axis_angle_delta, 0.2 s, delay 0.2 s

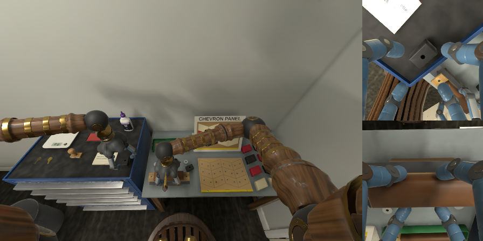R 397 53 114, 0 0 -100, 75 66 0, 72, tips 0 -46 178, 44 -3 177, -2 46 177, -46 4 177. L 466 298 242, 0 -1 -100, 100 -3 0, 83, tips 0 51 179, 51 0 178, 0 -51 179, -51 0 179. Base. Camera 116 -2 884, 68 -4 -73, -6 -100 0

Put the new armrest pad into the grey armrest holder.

right position: 0.0 0.0 -0.7; gripper: 5.7; thumb: 0.0 0.5 -0.2; index: -0.7 0.3 -0.2; middle: 0.2 -0.7 -0.2; ring: 0.7 -0.3 -0.2
left position: 0.0 0.0 0.0; thumb: 0.0 0.0 0.0; index: 0.0 0.0 0.0; middle: 0.0 0.0 0.0; ring: 0.0 0.0 0.0
base: 0.0 0.0 0.0
